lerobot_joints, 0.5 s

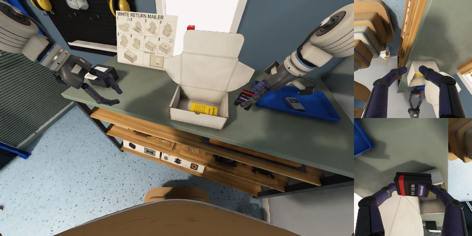R joints 132 48 -111 113 -69 17 17, 434 -266 139, 28 21 -94, -76 64 -9, 72, tips 0 -46 146, 0 43 147. L joints 132 51 -113 110 -54 32 -21, 414 206 165, 14 -51 -85, 99 1 16, 25, tips 0 21 146, 0 -20 146. Torso joints 423. Base. Head 0 52. Camera 104 0 435, 62 0 -79, 0 -100 0
{"right_j1.pos": 131.6, "right_j2.pos": 48.0, "right_j3.pos": -111.4, "right_j4.pos": 112.6, "right_j5.pos": -68.8, "right_j6.pos": 16.8, "right_j7.pos": 16.7, "right_grip.pos": 57, "right_thumb_x.pos": 0.0, "right_thumb_y.pos": -45.8, "right_thumb_z.pos": 145.9, "right_index_x.pos": 0.0, "right_index_y.pos": 43.2, "right_index_z.pos": 146.6, "left_j1.pos": 131.8, "left_j2.pos": 51.0, "left_j3.pos": -113.3, "left_j4.pos": 109.8, "left_j5.pos": -54.2, "left_j6.pos": 31.8, "left_j7.pos": -20.5, "left_grip.pos": 20, "left_thumb_x.pos": 0.0, "left_thumb_y.pos": 21.0, "left_thumb_z.pos": 145.8, "left_index_x.pos": 0.0, "left_index_y.pos": -20.4, "left_index_z.pos": 146.5, "t1.pos": 422.6, "forward.pos": 0.0, "left.pos": 0.0, "turn_left.pos": 0.0, "pan.pos": 0.0, "tilt.pos": 51.7}

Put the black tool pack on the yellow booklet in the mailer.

{"right_j1.pos": 125.1, "right_j2.pos": 31.8, "right_j3.pos": -109.2, "right_j4.pos": 98.1, "right_j5.pos": -62.5, "right_j6.pos": 22.8, "right_j7.pos": 1.5, "right_grip.pos": 46, "right_thumb_x.pos": 0.0, "right_thumb_y.pos": -27.2, "right_thumb_z.pos": 144.0, "right_index_x.pos": 0.0, "right_index_y.pos": 15.3, "right_index_z.pos": 141.6, "left_j1.pos": 131.8, "left_j2.pos": 51.2, "left_j3.pos": -113.3, "left_j4.pos": 109.9, "left_j5.pos": -54.1, "left_j6.pos": 31.8, "left_j7.pos": -20.5, "left_grip.pos": 20, "left_thumb_x.pos": 0.0, "left_thumb_y.pos": 20.7, "left_thumb_z.pos": 145.5, "left_index_x.pos": 0.0, "left_index_y.pos": -20.7, "left_index_z.pos": 146.6, "t1.pos": 422.8, "forward.pos": -0.1, "left.pos": 0.1, "turn_left.pos": 0.0, "pan.pos": 0.0, "tilt.pos": 51.6}
